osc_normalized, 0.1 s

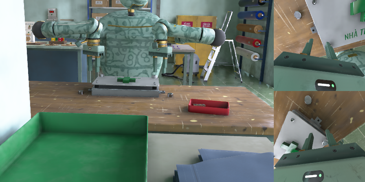R 412 -166 108, -2 0 -100, -60 -80 1, 42. L 401 166 109, 0 0 -100, -56 -83 0, 42. Base. Camera 1954 113 377, -97 -4 -24, -4 100 2

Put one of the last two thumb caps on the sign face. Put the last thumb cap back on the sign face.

[0.122, -0.065, -0.003, -0.001, -0.009, 0.315, 0.24, 0.090, 0.046, 0.006, -0.006, 0.004, 0.333, 0.24, 0.000, 0.000, 0.000]
